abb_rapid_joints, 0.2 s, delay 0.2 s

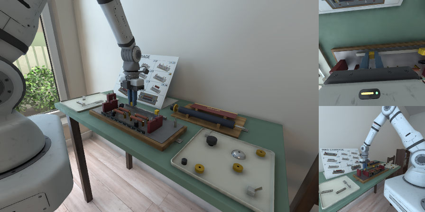R joints -28 29 118 0 33 10, 469 214 53, -1 0 -100, 31 -95 0, 15. Torso joints 467. Base. Camera 179 -402 307, 55 75 -37, 81 -58 4
MoveAbsJ [-27.6,29.4,117.6,0.1,33.3,9.6], vmax, fine, tool0;
g_MoveTo 15.4;
Set_torso [466.7];
Set_base [0.0,0.0,0.0];

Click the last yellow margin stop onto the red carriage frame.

MoveAbsJ [-27.6,29.4,117.5,0.1,33.5,9.6], vmax, fine, tool0;
g_MoveTo 28.3;
